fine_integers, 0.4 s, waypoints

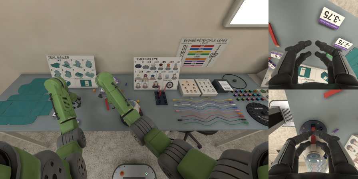R 497 112 159, 0 -18 -98, 100 1 0, 0, tips 19 -7 146, 18 6 146, -18 14 147, -18 -14 147. L 520 431 126, 12 4 -99, -35 94 0, 9, tips 18 12 147, 18 -13 147, -18 -13 147, -18 12 147. Base. Head 0 50. Camera 111 3 792, 64 0 -77, 0 -100 0
49712,11162,15947,21155,21389,-1889,0,1861,-708,14561,1842,624,14550,-1842,1377,14700,-1842,-1431,14686,52040,43105,12569,-5433,29708,298,910,1836,1245,14661,1842,-1265,14710,-1842,-1257,14672,-1842,1242,14652,0,0,0,9,8728

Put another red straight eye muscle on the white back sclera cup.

49700,11261,15666,21155,21384,-1867,0,1861,-542,14487,1842,350,14425,-1842,754,14487,-1842,-731,14461,52048,43113,12562,-5432,29708,310,939,1836,1248,14658,1842,-1235,14719,-1842,-1312,14677,-1842,1204,14655,-14,10,-2,-15,8731
